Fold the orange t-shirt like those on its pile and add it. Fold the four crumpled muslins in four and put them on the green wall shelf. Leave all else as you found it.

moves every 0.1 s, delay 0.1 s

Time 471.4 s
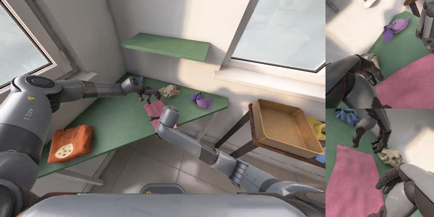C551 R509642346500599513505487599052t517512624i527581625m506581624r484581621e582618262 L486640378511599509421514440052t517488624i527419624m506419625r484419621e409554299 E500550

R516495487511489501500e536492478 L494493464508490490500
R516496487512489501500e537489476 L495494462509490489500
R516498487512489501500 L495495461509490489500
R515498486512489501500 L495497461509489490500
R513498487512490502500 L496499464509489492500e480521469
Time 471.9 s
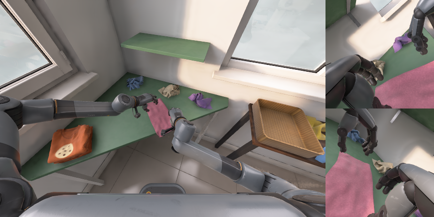C551 R518639340495594534485466593052t517512624i527581625m506581624r484581621e601612248 L483636359524593529439538430052t517488624i527419624m506419625r484419621e391562281 E500550

R512500488511491503500 L498500466509490493500e486518474
R511501489510491503500 L501502469508491494500e490515480
R509502489510492503500 L503503470508491495500e495516485
R508503489510492504500 L506505469508491495500e499519489
R508504489510492504500 L510506467508491496500
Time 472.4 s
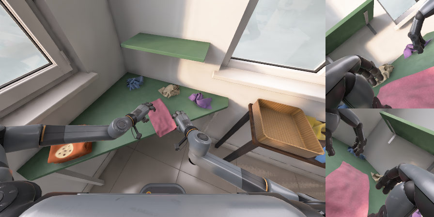C551 R523639333483585550472447580052t517512624i527581625m506581624r484581621e610606233 L483635342527583548458555428052t517488624i527419624m506419625r484419621e386571271 E500550

R507505489510492505500 L514507467509491497500
R505506489510491505500 L516508468509491497500
R503510491507492503500e440527438 L514508474508492498500
R506512493504495502500e415529437 L511507481506494499500
R508509494504496502500e420519455 L510506485505495499500
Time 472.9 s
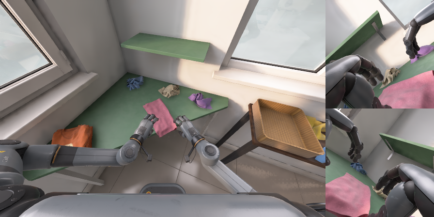C551 R525643328469575558465434566052t517512624i527581625m506581624r484581621e587615205 L490638327522573564472568432052t517488624i527419624m506419625r484419621e391587267 E500550

R506506494506495503500e442508475 L511507485506494499500
R505510494507494504500e462504488 L515510484507492499500
R505513495508493505500e477503497 L519512485508491499500
R503514497509493505500e490504505 L519513489509490499500
R500516499508493505500e498506510 L517516494509490500500
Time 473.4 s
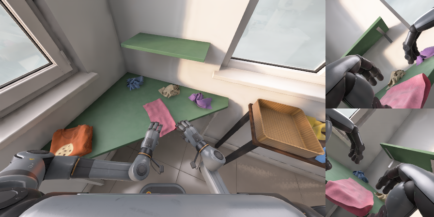C551 R528648324457565563463424553052t517512624i527581625m506581624r484581621e568618199 L497643319513564576483577438052t517488624i527419624m506419625r484419621e404604265 E500550

R497520501507493505500e501508515 L516523497509490500500e537529497
R495522503507493505500e502508519 L516528499509491500500
R493522505506494505500e503508521 L516531500508492501500
R493521505505496504500e504507520 L513529501506493501500
R494516504504497503500e504505517 L509522501504495501500
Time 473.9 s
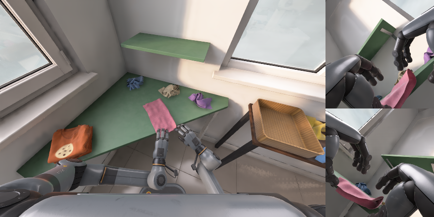C551 R525658326443551565466414538052t517512624i527581625m506581624r484581621e569622208 L505656319498551586492586449052t517488624i527419624m506419625r484419621e424617262 E500550

R496511503502498502500e503503512 L506515501503497501500
L503508500501498500500
R499502500
hold
hold
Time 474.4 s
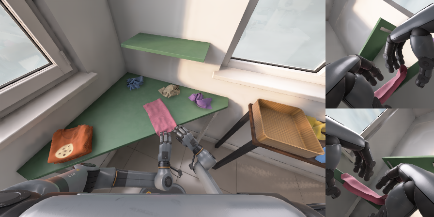C551 R523662327441548565467412535052t517512624i527581625m506581624r484581621e570623212 L507662319494547588494588452052t517488624i527419624m506419625r484419621e430620261 E500550

hold
hold
hold
R498500507500499500500t500497500i500503500m500503500r500503500e505502507 L496500507t500503500i500497500m500497500r500497500
R495499513e509503514 L493500513
R494499516r500503500e506503515 L493499516
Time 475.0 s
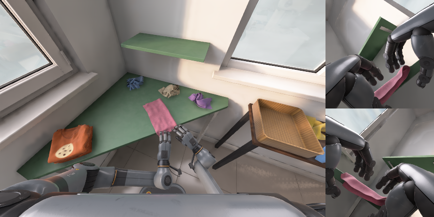C551 R523662330440548564467412535056t517510624i527583625m506583624r484583621e572623215 L505662322494548588494588452056t517489624i527417624m506417624r484417621e429619262 E500550

R494499515 L494499515
R495500513 L494499514
R495499511 L494499512
R495499511 L495499511
R496500511 L496500511499501500500
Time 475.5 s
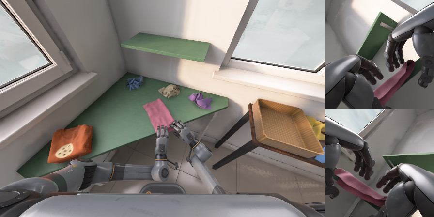C551 R520661337440548564467412535058t517510624i527583625m506584624r484584621e571625221 L502661329494548588494588452058t517490623i527416624m506416624r484416621e427617265 E500550

R496500511 L496500511
R496499510e503501510 L496499510
R497499507e505500509 L497499508
R499499505e505500506 L498499505
R500498501 L500498501
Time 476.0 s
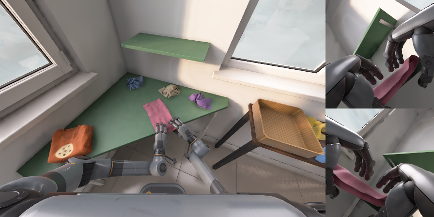C551 R518661341440548564467412535058t517510624i527583625m506584624r484584621e572625226 L500661334495548587494587451058t517490623i527416624m506416624r484416621e425616266 E500550

R500496499 L501496498
R501494497 L501494497
R501492497 L501493497
R501492498 L501492498
R500492498 L500492499
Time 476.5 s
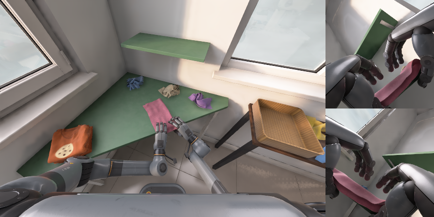C551 R518658340440548564467412535058t517510624i527583625m506584624r484584621e574625224 L501658333495548587494587451058t517490623i527416624m506416624r484416621e424615266 E500550

R500491499 L500491499
R500491500 L500491500
R500495500
L500498500
hold
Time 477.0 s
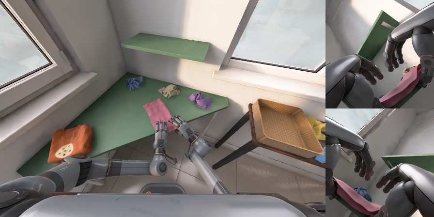C551 R518655340440548564467412535058t517509624i527583625m506584624r484584621e575624222 L501655332495548587494587451059t517492624i527416624m506416624r484416621e423615267 E500550

hold
R501499499t500503500i500498500m500497500r500497500 L500500499500499501500t500496500i500503500m500503500r500503500
R502499499t500505500i500496500m500495500r500495500 L500501498t500494500i499506500m500505500r500505500
R502499498t500505500 L501500497501500500500t500494500m500505500
R502500498t500504500i500495500m500495500r500495500 L501500497501500500500t500495500i500505500m500505500r500505500
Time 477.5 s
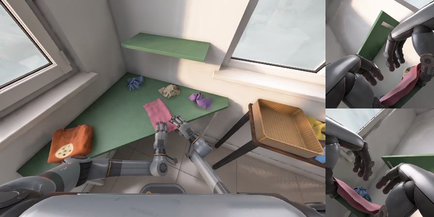C551 R519654340440548564467412535051t517513624i527580625m506580624r484580621e575624222 L501654332494548588493587452050t517487624i526421624m506420625r484420621e423615266 E500550

R502500498t500504500i500495500m500495500r500495500 L500500498t500496500i500505500m500505500r500505500
Rt500504500i499494500m500495500r500495500 L500500498t500496500m500505500r500505500
R501500499t500504500i499494500m500495500r500495500 L500500498t500496500i500504500m500505500r500505500
R501500499t500504500i499494500m500495500r500495500 L500500498t500496500i500504500m500505500r500505500
R501500499t500504500i499493500m500495500r500495500 L500500498t500496500i500504500m500505500r500505500
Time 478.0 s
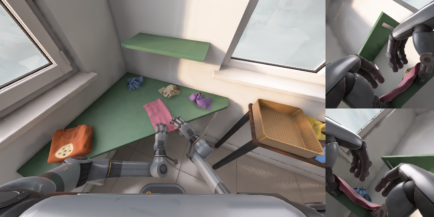C551 R520654339440548564467412535037t517519624i526572625m506573624r485573621e576624221 L501655330494548588493587452037t517481624i526427624m506428625r485428621e423615266 E500550

R501500499t500504500i499493500m500495500r500495500 Lt500496500i500504500m500505500r500505500
R501501498t500505499i499493499m500495500r500495500 L499501499t500496500i500504500m500505500r500505500
Rt500505499i499493499m500495500r500495500 L499501498t500496500i500504500m500505500r500505500
R501501499t500505500i499494500m500495500r500495500 L500501498t500496500i500504500m500505500r500505500
Rm500495500r500495500 L500501499t500495500i500504500m500505500r500505500
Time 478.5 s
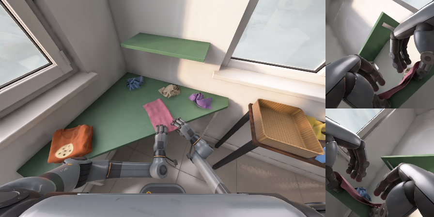C551 R520655338440548564467412535021t517525623i525561625m506565624r486565621e576624221 L501655330494548588493587452024t517476624i525433624m506435625r486435621e423616265 E500550

R501501499t500503500i500495500m500495500r500495500 L500501499t500495500i500504500m500505500r500505500
R501501499t500504500i499494500m500495500r500495500 L500501498t500495500i500504500m500505500r500505500
R501502499t500505500i499494500m500495500r500495500 L500501498t500495500i500504500m500505500r500505500
R501502499i499494500m500495500r500495500 L499501498t499495500i500504500m500505500r500505500
R501501499t500505500i499493499m500495500r500495500 L499501499t499495500i500504500m500505500r500505500
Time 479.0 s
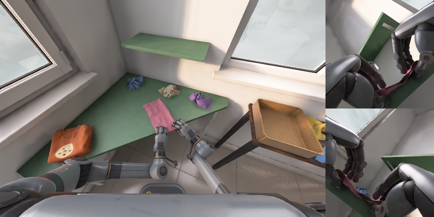C551 R521656338440548564467412535008t517531624i524554625m506557625r487557621e576624221 L501656329494548588493588452010t517468624i525439625m506443625r487443621e423616265 E500550

Rt500505500i499494499m500495500r500494500 L500501499t500495500i500505500m500505500r500505500
Rt500505500m500495500r500494500 Lt500495500i500505500m500505500r500505500
Rt500505500m500495500r501494500 Lt500495500i500505500m500505500r500505500
Rt500507500m500494500r500495500 Lt500495500i500505500m500505500r500505500
Rt500504499i500497499m500499499 Lt500494500i499506500
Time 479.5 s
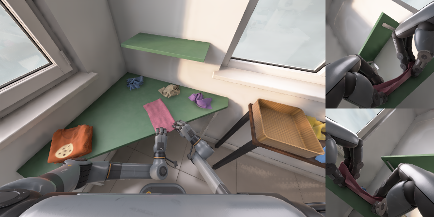C551 R521656338440548564467412535000t517534625i524550625m506551626r487549621e576624220 L501656329494548588493588452000t517463624i524445625m506449626r487450621e423616265 E500550

Rt501515495i499491496m500495497 Li499507499
Rt503526490i499485494m500492496 Lt501490497i500506498m500505498
Rt504533486i499482492m500489495 Lt502478492i499512495m500508495
Lt504468487i499518493m500511494
Lt505465484i499518492m500512494
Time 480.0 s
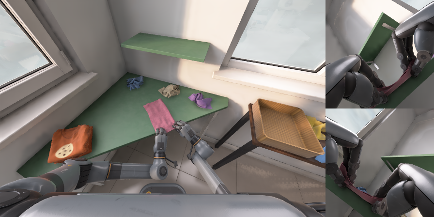C551 R521656338440548564467412534000t517535624i524549624m506550625r487547621e576624220 L501656329494547588493588452000t516464625i524449625m506449626r487452621e423616265 E500550

hold
hold
Lt503472488i499516493m500511494
Lt502481493i499512495m500508495
Lt502482494i499511496m500508496
hold
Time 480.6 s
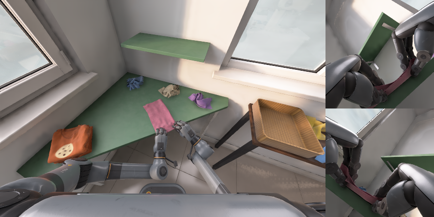C551 R521656338440548564467412535000t517535624i524549625m506550625r487547621e576624220 L501656329494548588493587452000t517461624i524446626m506449626r487452621e423616265 E500550

hold
R501497499 L500497500
R501492498499500500500 L500492499499500499500
R501486497498500500500 L500486498498500499500e493495503
R502481497497500499500 L500481496497500499500e491494503
R502477497496500498500 L500476497496500498500e489494502
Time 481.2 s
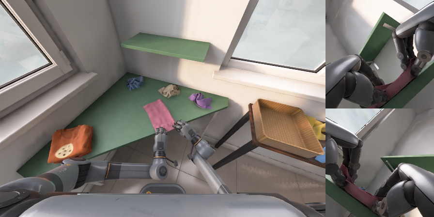C551 R521652337440550563467413536000t517535624i524549625m506550625r487547621e579622218 L501652328494550587494587450000t517461625i524447626m506449627r487452621e420614265 E500550

R501472498496500498500 L500472498495500497500t502481493i499512495e488494501
R501470499495500498500 L499471499495499498500t502480493i499513495e489494501
R500470499495500498500 L499470500495499498500e490494502
R500470499494500498500 L500470500494500498500t502479492m500509495
R500470500494500498500 L500470500494500497500i499514495
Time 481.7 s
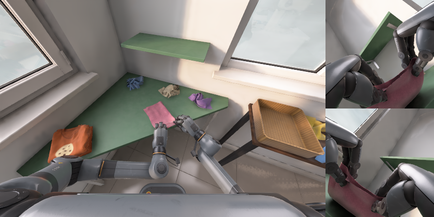C551 R522637336443558558463418544000t517535624i524549625m506550625r487547621e592617218 L501637327497558581498581442000t517461625i524446626m506449627r487452621e415611266 E500550

R500470500494500497500 L500470500494500497500t502478492
R500470499494500497500 L500470500494500498500i499515494
R500470499494500498500 L500470499494499498500t502477491e498497504
R500471498494499498500 L500470498494499497500m500510495e500497505
R500470498494499497500 L500470498494500497500t503476491i499515494e501498505
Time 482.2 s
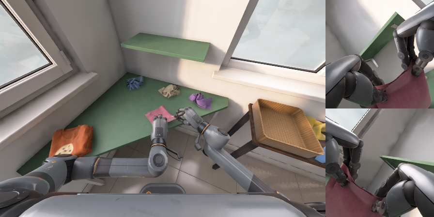C551 R522621335446567551459426554000t517535624i524549625m506550625r487547621e611604228 L501621327500567574502574433000t517461625i524446626m506449627r487452621e413609267 E500550

R501470498494500497500 L501470498495500498500i499516494e503500505
R501471497494500498500 L501470498495500498500t503475490e506501505
R501471497494500498500 L501470498494500498500m500511494e508501506
R500471497494500497500 L500470498494499498500t503474489i499516493e510501507
R500471498494500497500 L500470498495499497500i499517493e512501508
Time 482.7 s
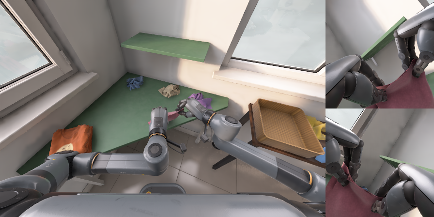C551 R523605334449575543456435562000t517535624i524549625m506550625r487547621e626581241 L502605325503575566505566425000t517461625i524447626m506449627r487452621e416609270 E500550

R501471498494499498500 L501470498495500497500t503473488e515503507
R501472498494499498500 L501470498494500498500e522511501
R500474498495500497500 L501472497495500498500t503473488m500512494e527515495
R500477498496500497500e502454508 L501476497496500498500t503472488i498519492e528514494
R499482498497500499500e500459506 L500482498497500499500t503472487e524510496
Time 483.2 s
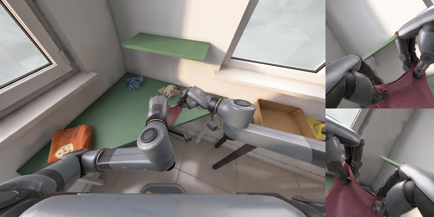C551 R523590332453581535453444568000t516535624i524549625m506550625r487547621e630555248 L502589324507581558508558419000t517460624i524446626m506449627r487452621e428615270 E500550

R500487499497500499500e498466503 L500487500498500499500t503471487e518506497
R501492500e498479501 L500493500e511503498
Re499492500 L500497500t504470486i498520491m500512493e504501499
L500499500500500500500e501500500
L500500500t504469486m500513493e500499500
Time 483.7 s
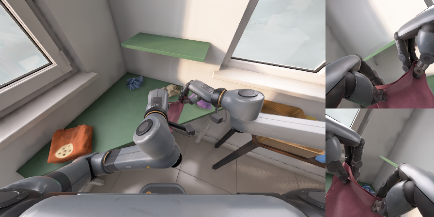C551 R523585332454583532452446569000t516535624i524549625m506550625r487547621e630545249 L502585324508583556509555417000t517460624i524446626m506449627r487452621e433616270 E500550

Lt504469485i498521491
hold
hold
hold
hold
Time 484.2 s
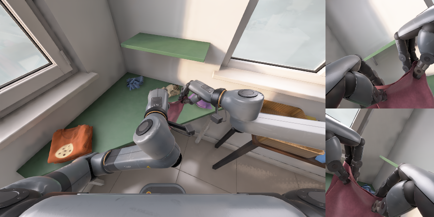C551 R523585332454583532452446569000t516535624i524549625m506550625r487547621e630545249 L502585324508583556509555417000t517460624i524446626m506449627r487452621e433616270 E500550

hold
hold
hold
hold
hold
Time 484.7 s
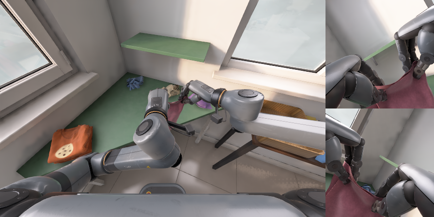C551 R523585332454583532452446569000t516535624i524549625m506550625r487547621e630545249 L502585324508583556509555417000t517460624i524446626m506449627r487452621e433616270 E500550

hold
hold
hold
hold
hold
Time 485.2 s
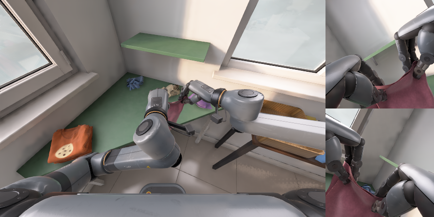C551 R523585332454583532452446569000t516535624i524549625m506550625r487547621e630545249 L502585324508583556509555417000t517460624i524446626m506449627r487452621e433616270 E500550

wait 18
R500503498499500500500e499495501 L501502498498500500500e504503495
R501506497498500499500e499490501 L501506496497500499500e507507489
R502509496497500498500e498488502 L502510494496500498500e509511482
R501513495496500498500e498490503 L502513494496500498500e510513476
R501517496496500499500 L501517496497500499500e505511473
